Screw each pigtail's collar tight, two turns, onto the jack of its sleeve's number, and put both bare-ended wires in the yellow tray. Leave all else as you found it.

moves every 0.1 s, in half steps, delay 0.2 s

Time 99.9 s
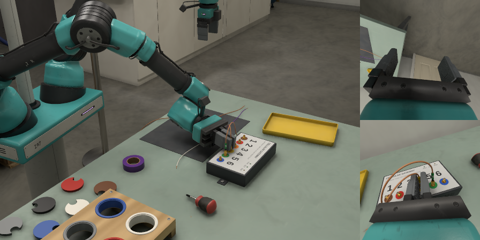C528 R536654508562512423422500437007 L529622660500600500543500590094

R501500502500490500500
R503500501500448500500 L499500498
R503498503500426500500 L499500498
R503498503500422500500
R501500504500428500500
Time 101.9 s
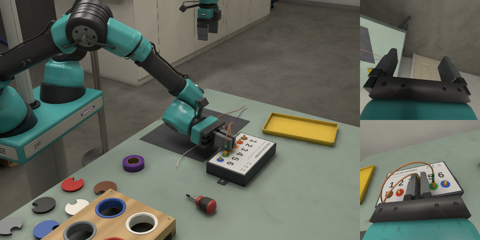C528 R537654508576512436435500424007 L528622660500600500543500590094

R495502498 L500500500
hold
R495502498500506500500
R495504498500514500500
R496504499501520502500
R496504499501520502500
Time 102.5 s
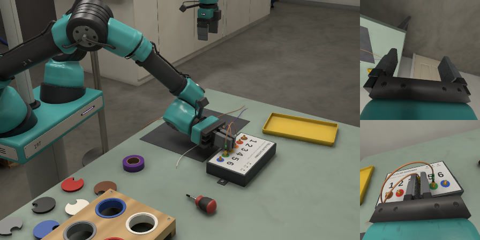C528 R537654508575512434434500425007 L529622660500600500543500590094

R494504500500520500500
R493504498502520499500
R493504498503522501500
R494504500501522502500
R494504500501520502500
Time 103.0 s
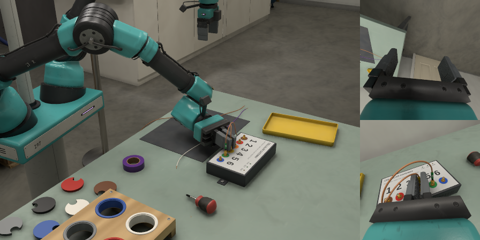C528 R536654508561511422421500438007 L529622660500600500543500590094

R494504500500520500500
R494504500500514500500
R494504500501506502500
hold
hold
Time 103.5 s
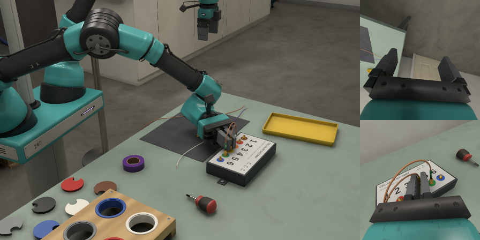C528 R536654508547511412412500453007 L529622660500600500543500590094

R500500500500500500500
hold
hold
hold
R500500500500500500500
hold
hold
hold
R500500500500500500500
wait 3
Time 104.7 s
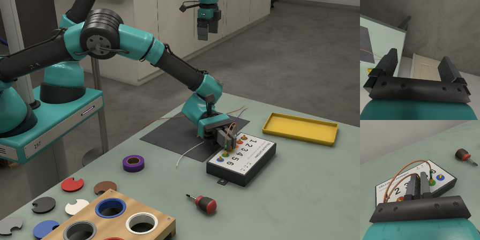C528 R536654508545512412411500454007 L528622660500600500543500590094

hold
R500500500500500500510
R500500500500500500506
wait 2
R503500501499480498500
R501500502499448498500
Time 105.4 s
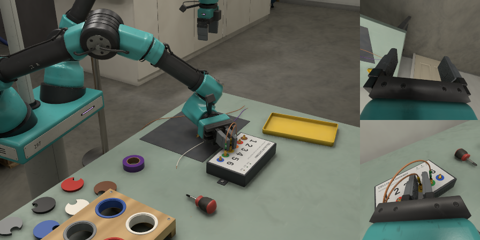C528 R536654508545512411411499455013 L529622660500600500543500590094

R500500500500430500500
R501502502501426502500
R501502504500432500500 L500500500
R501500504500438500500
R501500504500442500500
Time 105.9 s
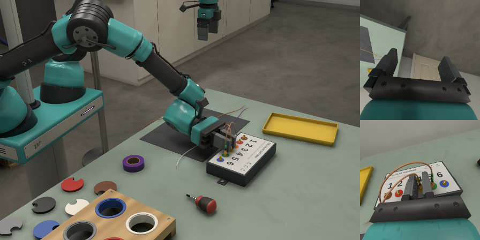C528 R537654508579512440439499420013 L529622660500600500543500590094

R501500504500444500500
R499500504500454500487
R499500503500472500500
R499500498500500500500
R499500496500528500500
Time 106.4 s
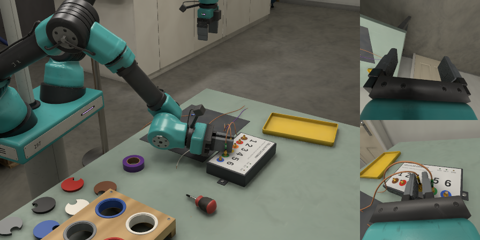C528 R537654509598512487486499401009 L528622660500600500543500590094

R498500494500546500500
R498500494500552500500 L500500500
R498500494502556499500
R496500495502558499500
R497502497500548500500
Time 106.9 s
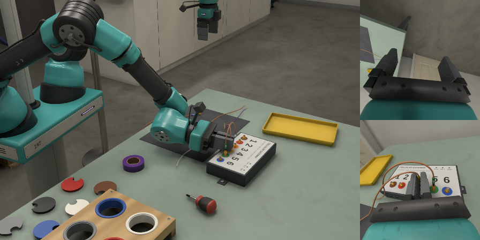C528 R537654509592512462462499407007 L528622660500600500543500590094

R497502499500522500500
hold
R497502497
L500500500
R497502497500506500500
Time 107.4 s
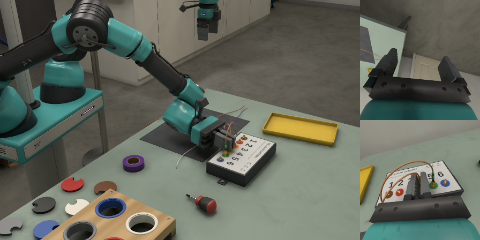C528 R537654508576512436435500424007 L529622660500600500543500590094

R495502498500514500500
R495502498500520500500
R496502499500520500500
R496502499501520502500 L500500500
R495502498501520502500
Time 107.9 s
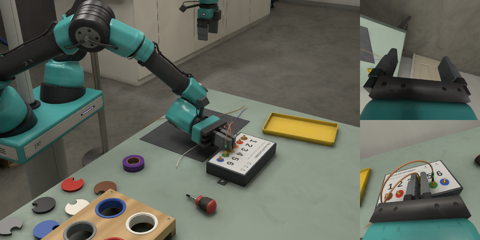C528 R536654508570512429429500430007 L529622660500600500543500590094

R495502498500522500500
R496502499500520500500
R496502499500520500500
R496502499500522500500
R496502499501516502500
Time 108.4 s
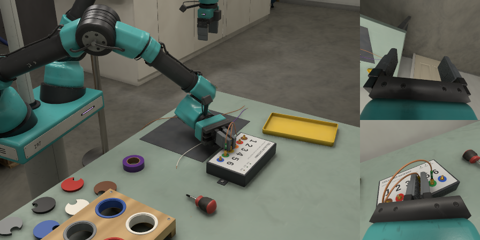C528 R536654508555512418417500444007 L529622660500600500543500590094

R496502499
R496502499500502500500
hold
hold
R500500500500500500500
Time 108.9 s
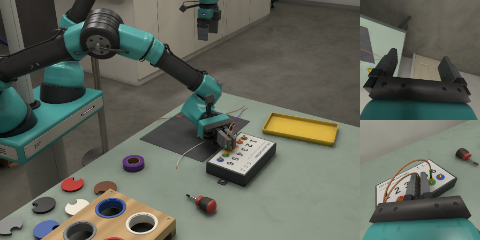C528 R536654508546512412411500454007 L529622660500600500543500590094

hold
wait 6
R500500500500500500510
R500500500500500500506
hold
hold
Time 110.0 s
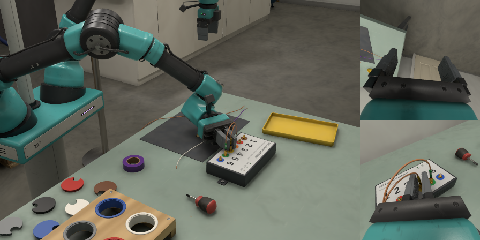C528 R536654508546512412411500454012 L529622660500600500543500590094

R501500502500492500500
R502500499498464501500
R502498499498436501500
R501498502500426500500
R501500504500430500500 L500500500
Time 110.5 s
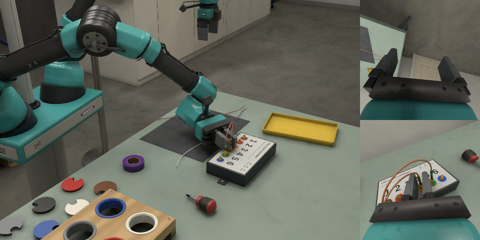C528 R536654508561511421421499439013 L528622660500600500543500590094

R501502504500434500500
R501500504500438500500
R501500504500442500500
R501500504500450500487
R499500503500466500500
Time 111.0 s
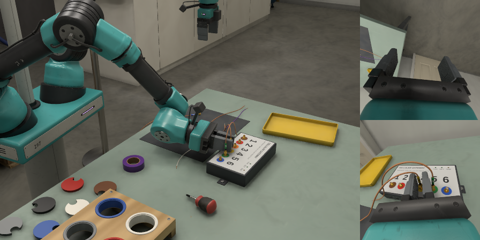C528 R537654509595512471471499404013 L528622660500600500543500590094

R498500501500486500500
R499500498500516500500
R499500496500540500500
R499500496500550500500
R499502496502554499500 L500500500
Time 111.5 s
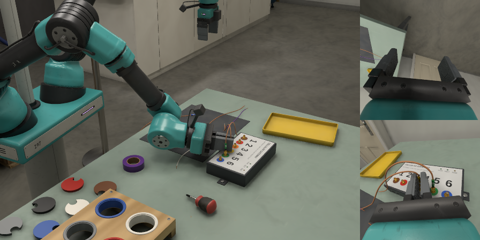C528 R537654509597512481480499402007 L528622660500600500543500590094

R498502494502558499500
R497502497502556499500
R497502497500534500500
R497502499500510500500
hold
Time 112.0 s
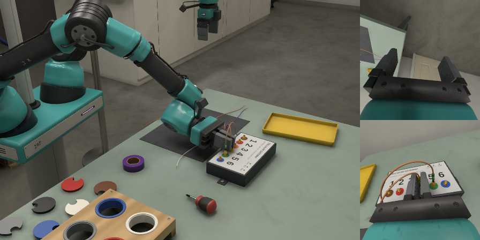C528 R537654508578512439438500421007 L529622660500600500543500590094

hold
R497502497500510500500
R495502498500518500500
R496502499501520502500
R496502499501522502500
R496502499500522500500
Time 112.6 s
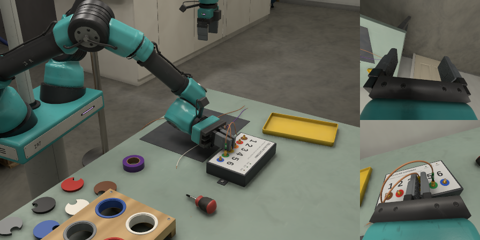C528 R536654508571512431430500428007 L528622660500600500543500590094

R496502499500522500500
R496502499500520500500
R496502499500520500500
R496502499501522502500
R496502499501520502500
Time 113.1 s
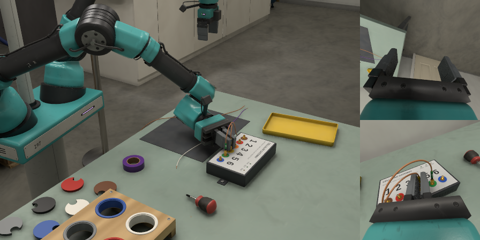C528 R536654508557511419418500443007 L529622660500600500543500590094

R496502499500512500500
hold
hold
R500500500500500500500
hold
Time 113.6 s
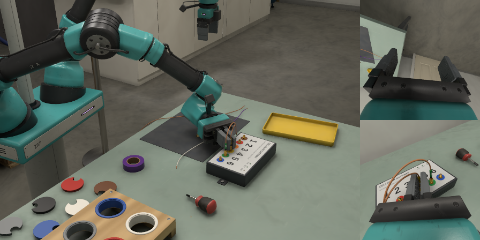C528 R536654508546512412412500453007 L528622660500600500543500590094

hold
hold
R500500500500500500510
R500500500500500500506
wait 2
R500500500500498500500
R500500500500474500500
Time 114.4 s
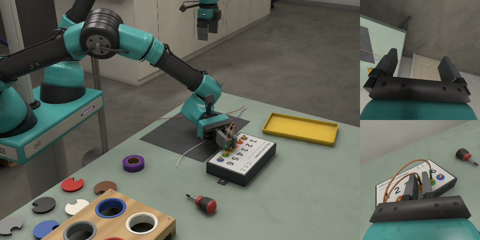C528 R536654508546512412412500453013 L528622660500600500543500590094

R502500499500444500500
R502500499500428500500
R501502504500430500500
R501500504500434500500
R501500504500438500500
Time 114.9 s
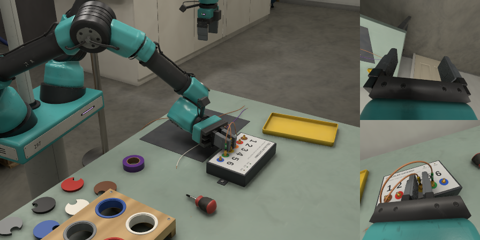C528 R536654508568511428428500431013 L528622660500600500543500590094

R501500504500440500500
R499500504500446500487
R499500503500460500500
R498500501500480500500
R499500498500508500500
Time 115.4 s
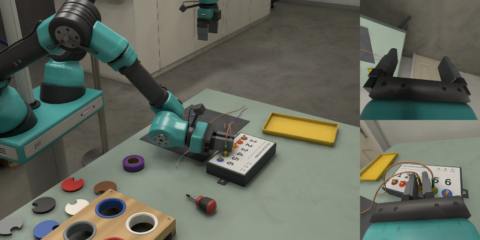C528 R537654509598512482482500402009 L528622660500600500543500590094

R499500496500534500500
R499500496500548500500
R499500496500554500500
R497500497502558499500 L500500500
R497502497502558499500
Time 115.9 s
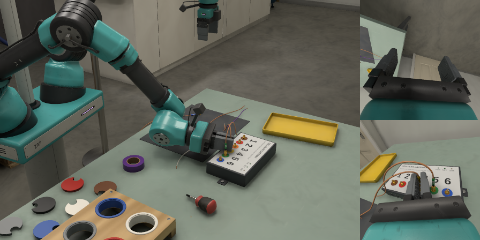C528 R537654509596512474474500403007 L528622660500600500543500590094

R497502497502540499500
R497502499
R497502499501504502500
L500500500
hold
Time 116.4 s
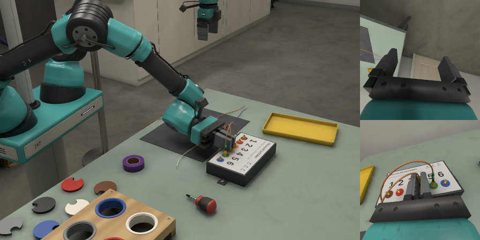C528 R537654508576512436436500423007 L528622660500600500543500590094

R497502499500502500500
R497502499500510500500
R496502499500518500500
R496502499500520500500
R496502499501520502500
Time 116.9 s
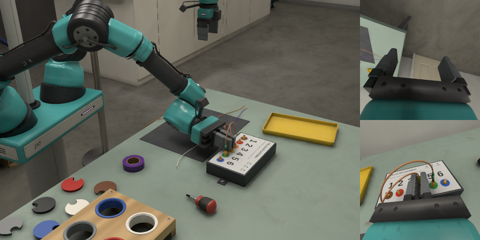C528 R537654508573512433432500427007 L528622660500600500543500590094

R496502499501522502500
R496502499500522500500
R496502499500522500500
R496502499500522500500
R496502499501522502500
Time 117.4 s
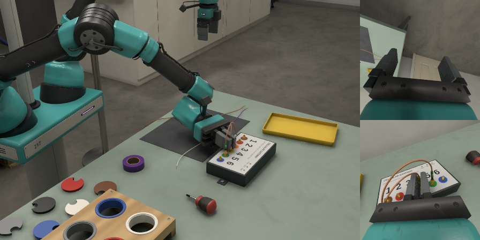C528 R536654508560511421420500440007 L528622660500600500543500590094

R496502499501522502500
R496502499500516500500
hold
hold
hold
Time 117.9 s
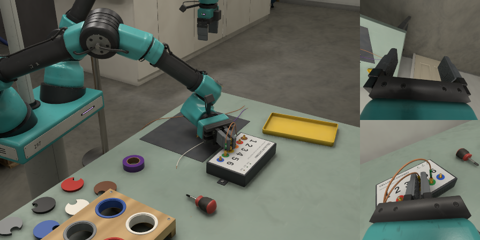C528 R536654508547511412412500453008 L528622660500600500543500590094

R500500500500500500500
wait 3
R500500500500502500510
R500500500500500500506
R500500500500500500500
hold
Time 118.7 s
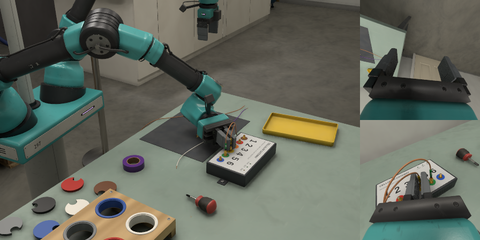C528 R536654508547512413412500453009 L528622660500600500543500590094

hold
hold
R488496521499498504500
R477492542501488510500
R476484551504466518500
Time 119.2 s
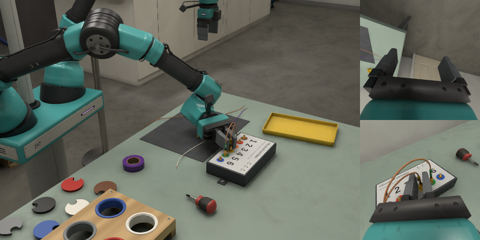C528 R536654508547512412412500453014 L528622660500600500543500590094

R481480547508444523500
R481476547511432524500
R480478545513430525508
R482482545514432527500
R480482545512430528500
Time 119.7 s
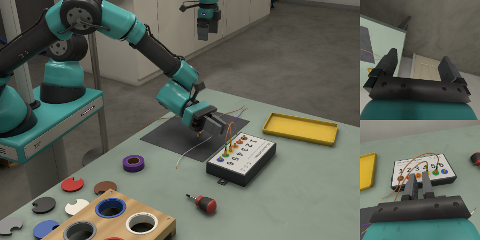C528 R529649522576527441441489420014 L528622660500600500543500590094

R480484545509430531500
R479490541505434532500
R481494536501442532500
R484498533497448529500
R487498534494448530500
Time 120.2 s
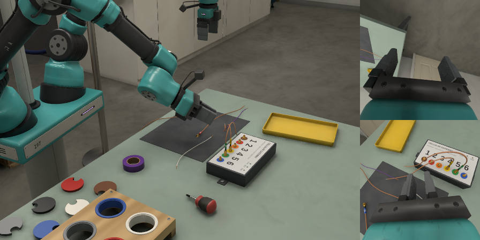C528 R524646534584553495502488401022 L528622660500600500543500590094

R482504534488446538500
R481510536483446542500
R482516534477448544500
R483520531472450546500
R483526525466454548500
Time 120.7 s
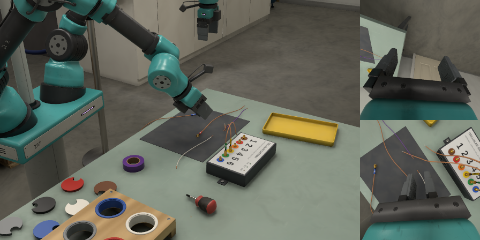C528 R519647543556579523553487416022 L528622660500600500543500590094

R486530520463458547500
R490536514463466545500
R491536512467472539500
R494536506476482529500
R497530503483490519500
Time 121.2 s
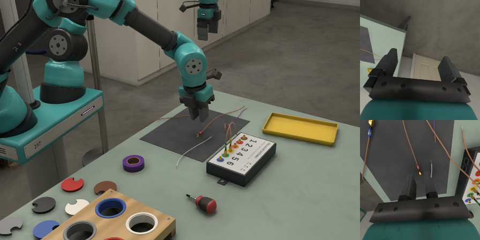C528 R515655548510599506584495446022 L528622660500600500543500590094

R498518501
R500506500
R500502500500500500500
hold
hold
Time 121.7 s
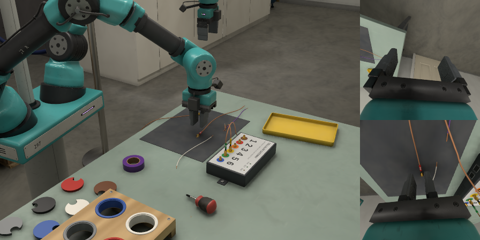C528 R514660549499600497588500453022 L528622660500600500543500590094

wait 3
R502514499500498500500
R504528499
R503536497500498500500
R501530497500498500500
R502526499
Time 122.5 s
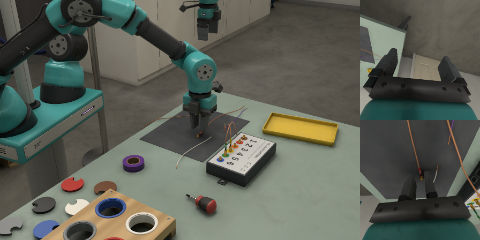C528 R515664549498600497589500454022 L528622660500600500543500590094

R500516500
R500510500
R500506500
hold
hold
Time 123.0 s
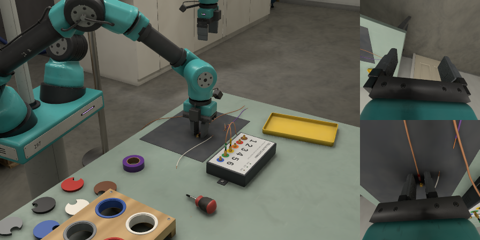C528 R515669548498600497589500454022 L528622660500600500543500590094

hold
hold
hold
R500502500500500500478
hold
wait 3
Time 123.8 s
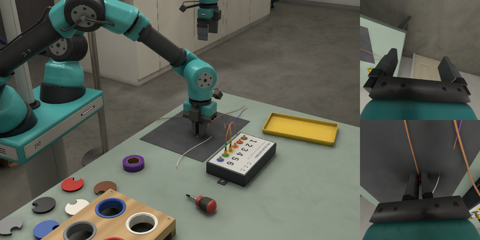C528 R515669548498600497589500454009 L528622660500600500543500590094

hold
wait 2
R501484497499500498500
R504464494502502493500
R511440483511510477500
R520430472518522462500
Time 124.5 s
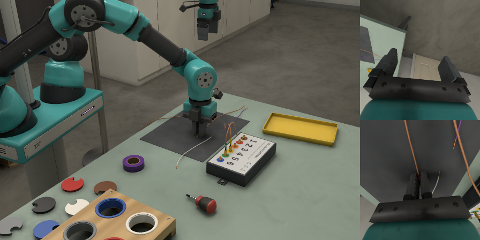C528 R515668548499600497589500454008 L529622660500600500543500590094

R525434462525532451500
R530448458531536444500
R532464457534538446500
R532472457532540446500
R532480457532542446500
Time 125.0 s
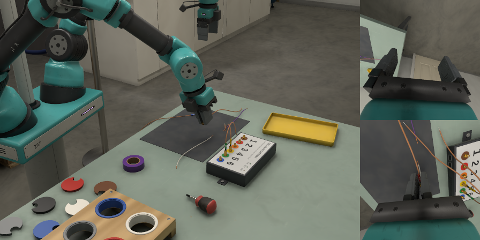C528 R520652541535593511573481434008 L528622660500600500543500590094

R530486460532542446500
R533494461531542444500
R534498463529542445500
R534506465527544444500
R536510468524544443500
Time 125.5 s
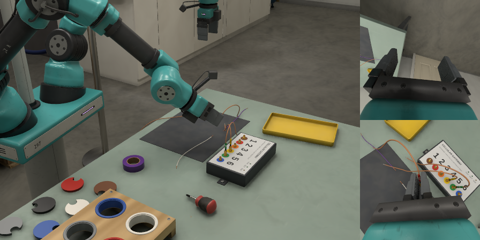C528 R528647531575564514536478409008 L528622660500600500543500590094

R537516472519540447500
R537516479515534452500
R539516484510524463500
R537516489504514475500
R523510494500508487500
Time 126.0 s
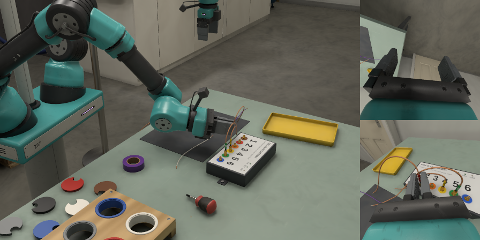C528 R539649522598514488488496401008 L528622660500600500543500590094

hold
R501502502
hold
hold
hold
